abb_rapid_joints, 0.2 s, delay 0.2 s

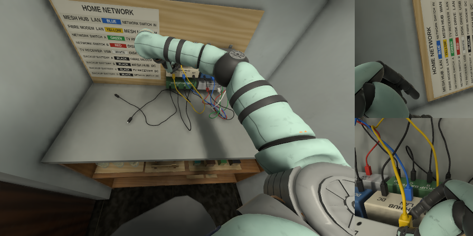R joints 101 41 -79 62 98 -131 -28, 671 -297 224, 38 -92 -8, -3 7 -100, 3, tips 14 28 104, 14 48 106, 6 37 55. L joints 131 36 -52 56 95 -113 19, 622 85 553, 51 52 -68, -71 70 0, 16, tips 13 -19 104, 13 -59 105, 5 -36 62. Torso joints 185. Base. Head -25 40. Camera 174 -36 497, 55 -32 -78, -41 -91 8
T_ROB_R: MoveAbsJ [101.0,41.2,-79.0,62.4,98.4,-130.8,-27.6], vmax, fine, tool0;
T_ROB_R: g_MoveTo 2.6;
T_ROB_R: Set_thumb [13.6,27.5,104.1];
T_ROB_R: Set_index [13.7,48.2,106.3];
T_ROB_R: Set_middle [5.6,37.2,55.3];
T_ROB_L: MoveAbsJ [131.1,36.1,-52.0,55.7,95.5,-113.2,18.8], vmax, fine, tool0;
T_ROB_L: g_MoveTo 16.0;
T_ROB_L: Set_thumb [12.6,-19.2,104.3];
T_ROB_L: Set_index [12.7,-59.5,105.3];
T_ROB_L: Set_middle [4.8,-36.2,61.8];
Set_torso [185.3];
Set_base [0.0,0.0,0.0];
Set_head [-24.6,40.5];

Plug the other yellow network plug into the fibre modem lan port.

T_ROB_R: MoveAbsJ [101.0,40.8,-78.9,61.6,97.7,-130.3,-28.5], vmax, fine, tool0;
T_ROB_R: g_MoveTo 0.0;
T_ROB_R: Set_thumb [13.6,34.5,102.1];
T_ROB_R: Set_index [14.8,40.0,103.2];
T_ROB_R: Set_middle [5.5,37.4,55.3];
T_ROB_L: MoveAbsJ [131.1,36.0,-52.1,55.5,95.4,-113.1,18.6], vmax, fine, tool0;
T_ROB_L: Set_thumb [12.4,-19.4,104.4];
T_ROB_L: Set_index [12.2,-59.3,105.3];
T_ROB_L: Set_middle [4.7,-36.4,62.0];
Set_base [0.1,0.1,0.0];
Set_head [-24.5,40.5];
